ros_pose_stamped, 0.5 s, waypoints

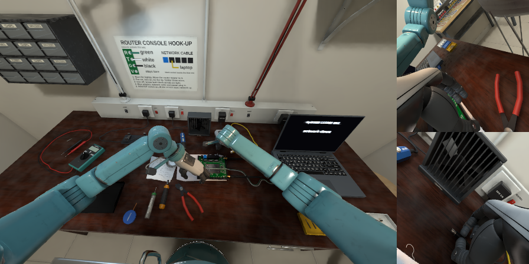R 606 -71 753, 0 0 -100, 100 1 0, 0, tips 18 35 106, 19 55 107, 6 44 71. L 384 37 823, 0 0 -100, 16 99 0, 46, tips 15 -17 124, 21 -77 126, 4 -78 125. Base. Head 3 47. Camera 163 5 1324, 68 4 -73, 6 -100 0
right_pose: {position: {x: 0.6062, y: -0.0711, z: 0.7527}, orientation: {x: 0.704, y: 0.710, z: 0.000, w: 0.001}}
right_gripper: {position: 0.0000}
right_thumb: {thumb_x: 0.0178, thumb_y: 0.0355, thumb_z: 0.1059}
right_index: {index_x: 0.0190, index_y: 0.0545, index_z: 0.1074}
right_middle: {middle_x: 0.0063, middle_y: 0.0435, middle_z: 0.0707}
left_pose: {position: {x: 0.3841, y: 0.0373, z: 0.8228}, orientation: {x: -0.082, y: -0.997, z: 0.000, w: 0.000}}
left_gripper: {position: 0.0456}
left_thumb: {thumb_x: 0.0151, thumb_y: -0.0166, thumb_z: 0.1241}
left_index: {index_x: 0.0211, index_y: -0.0769, index_z: 0.1255}
left_middle: {middle_x: 0.0040, middle_y: -0.0776, middle_z: 0.1251}
base: {forward: 0.0000, left: 0.0000, turn_left: 0.000}
head: {pan: 0.060, tilt: 0.815}

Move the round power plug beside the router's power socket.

right_pose: {position: {x: 0.5995, y: -0.0053, z: 0.7720}, orientation: {x: 0.635, y: 0.773, z: 0.001, w: 0.000}}
right_gripper: {position: 0.0004}
right_thumb: {thumb_x: 0.0182, thumb_y: 0.0386, thumb_z: 0.1047}
right_index: {index_x: 0.0195, index_y: 0.0516, index_z: 0.1060}
right_middle: {middle_x: 0.0063, middle_y: 0.0435, middle_z: 0.0699}
left_pose: {position: {x: 0.3841, y: 0.0375, z: 0.8231}, orientation: {x: -0.082, y: -0.997, z: 0.000, w: 0.000}}
left_gripper: {position: 0.0459}
left_thumb: {thumb_x: 0.0152, thumb_y: -0.0163, thumb_z: 0.1241}
left_index: {index_x: 0.0211, index_y: -0.0771, index_z: 0.1255}
left_middle: {middle_x: 0.0041, middle_y: -0.0777, middle_z: 0.1252}
base: {forward: 0.0000, left: -0.0002, turn_left: 0.000}
head: {pan: 0.058, tilt: 0.815}
